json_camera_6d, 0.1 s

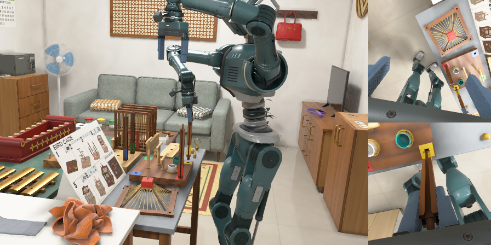R 32 -16 1829, 11 97 22, 17 -23 96, 20. L -42 -225 1284, -5 97 24, -66 -21 72, 110. Base. Camera 689, 5 -97 -24
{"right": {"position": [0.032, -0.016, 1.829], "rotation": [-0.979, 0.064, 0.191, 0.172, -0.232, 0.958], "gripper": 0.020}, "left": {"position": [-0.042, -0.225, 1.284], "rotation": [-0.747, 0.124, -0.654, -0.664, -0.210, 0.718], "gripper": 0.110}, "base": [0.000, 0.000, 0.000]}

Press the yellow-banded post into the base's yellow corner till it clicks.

{"right": {"position": [0.032, -0.014, 1.829], "rotation": [-0.979, 0.064, 0.192, 0.173, -0.231, 0.957], "gripper": 0.000}, "left": {"position": [-0.042, -0.225, 1.284], "rotation": [-0.746, 0.124, -0.654, -0.664, -0.210, 0.718], "gripper": 0.110}, "base": [0.000, 0.000, 0.000]}
